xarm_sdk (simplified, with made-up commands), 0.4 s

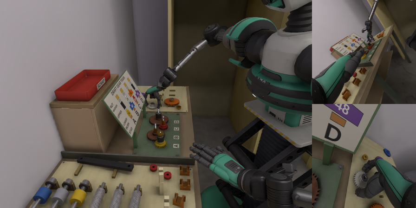R 416 -470 17, 2 0 -100, 79 -61 1, 63, tips 15 8 125, 24 85 126, 6 86 126, -10 41 62, -21 40 56. L 320 109 52, 16 -44 -88, -31 83 -47, 28, tips 55 -104 74, 26 -141 101, 5 -153 102, -18 -145 97, -40 -122 85. Base. Camera 575 507 547, -16 -87 -47, -98 20 -3
right.set_servo_cartesian([415.7, -469.9, 16.6, 179.2, -0.3, 52.1])
right.set_gripper_position(559)
right.move_thumb(15.5, 7.7, 124.8)
right.move_index(23.7, 85.5, 125.6)
right.move_middle(6.5, 86.2, 125.9)
right.move_ring(-9.7, 40.8, 62.3)
right.move_little(-21.3, 39.6, 56.3)
left.set_servo_cartesian([319.9, 108.9, 52.3, -152.1, -0.4, -159.4])
left.set_gripper_position(251)
left.move_thumb(55.4, -103.6, 74.4)
left.move_index(26.5, -140.5, 100.7)
left.move_middle(4.6, -153.4, 101.9)
left.move_ring(-17.9, -145.0, 97.2)
left.move_little(-39.9, -122.5, 85.4)
base.move(0.0, 0.0, 0.0)

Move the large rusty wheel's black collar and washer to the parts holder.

right.set_servo_cartesian([415.7, -470.0, 25.2, 179.2, -0.3, 52.1])
right.set_gripper_position(566)
right.move_thumb(15.6, 6.7, 124.8)
right.move_index(23.6, 86.1, 125.6)
right.move_middle(6.4, 86.7, 125.9)
right.move_ring(-9.7, 39.8, 65.9)
right.move_little(-21.3, 39.6, 58.3)
left.move_thumb(55.8, -103.8, 73.6)
left.move_index(27.2, -143.3, 97.0)
left.move_middle(4.9, -153.0, 102.0)
left.move_ring(-18.1, -144.7, 97.1)
base.move(0.1, -0.1, 0.0)
